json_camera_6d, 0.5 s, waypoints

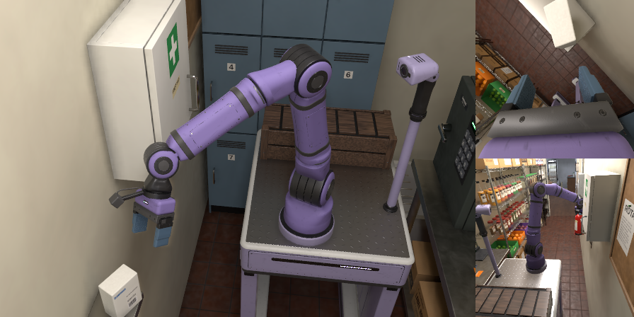R -214 184 1165, -18 95 24, -72 -30 63, 77. Camera 2168, 1 -78 -62
{"arm": {"position": [-0.214, 0.184, 1.165], "rotation": [-0.673, 0.058, -0.738, -0.717, -0.295, 0.631], "gripper": 0.077}}

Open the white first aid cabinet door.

{"arm": {"position": [-0.254, 0.213, 1.170], "rotation": [-0.506, 0.046, -0.861, -0.809, -0.371, 0.455], "gripper": 0.077}}
